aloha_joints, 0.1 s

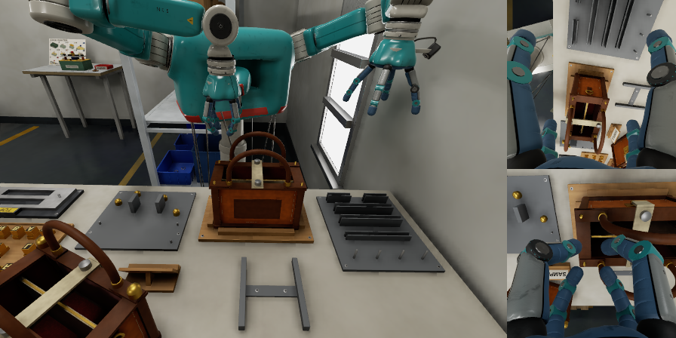R joints 102 55 -84 111 108 -82 53, 403 -152 1085, -1 -1 -100, 93 37 -1, 31, tips 0 -23 123, 22 0 123, 0 22 123, -22 0 123. L joints 105 43 -83 67 -70 95 78, 548 173 1160, 0 0 -100, 84 54 0, 126, tips 0 72 124, 73 0 123, 0 -73 124, -73 0 123. Torso joints 491. Base. Camera 928 -299 1306, -78 34 -53, 39 92 3
[1.835, 0.753, -1.452, 1.164, -1.229, 1.657, 1.354, 1.00, 0.000, 0.072, 0.124, 0.073, 0.000, 0.123, 0.000, -0.073, 0.124, -0.073, 0.000, 0.123, 1.773, 0.958, -1.471, 1.937, 1.876, -1.440, 0.932, 0.25, 0.000, -0.023, 0.123, 0.022, 0.000, 0.123, 0.000, 0.022, 0.123, -0.022, 0.000, 0.123, 0.491, 0.000, 0.000, 0.000]

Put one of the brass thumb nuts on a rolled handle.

[1.835, 0.753, -1.452, 1.164, -1.229, 1.657, 1.355, 1.00, 0.000, 0.072, 0.124, 0.072, 0.000, 0.124, 0.000, -0.072, 0.124, -0.072, 0.000, 0.123, 1.700, 1.023, -1.502, 2.009, 1.802, -1.389, 0.927, 0.26, 0.000, -0.023, 0.124, 0.023, 0.000, 0.123, 0.000, 0.023, 0.123, -0.023, 0.000, 0.123, 0.491, 0.000, 0.000, 0.000]
